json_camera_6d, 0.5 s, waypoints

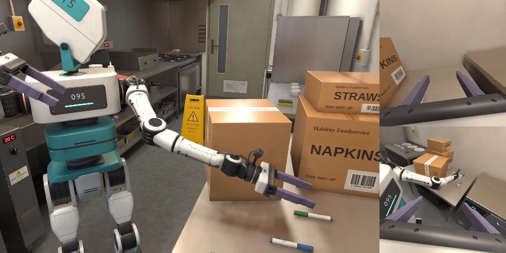R -386 -91 786, 77 48 41, 25 37 -90, 128. L 379 217 856, 93 33 -18, -30 34 -89, 86. Camera 695, 0 -93 -36
{"right": {"position": [-0.386, -0.091, 0.786], "rotation": [0.585, -0.794, -0.165, 0.247, 0.368, -0.896], "gripper": 0.128}, "left": {"position": [0.379, 0.217, 0.856], "rotation": [0.236, -0.879, -0.415, -0.297, 0.342, -0.892], "gripper": 0.086}}

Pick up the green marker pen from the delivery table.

{"right": {"position": [-0.386, -0.091, 0.786], "rotation": [0.585, -0.794, -0.165, 0.247, 0.368, -0.896], "gripper": 0.128}, "left": {"position": [0.413, 0.148, 0.933], "rotation": [0.439, -0.843, -0.311, 0.024, 0.357, -0.934], "gripper": 0.086}}
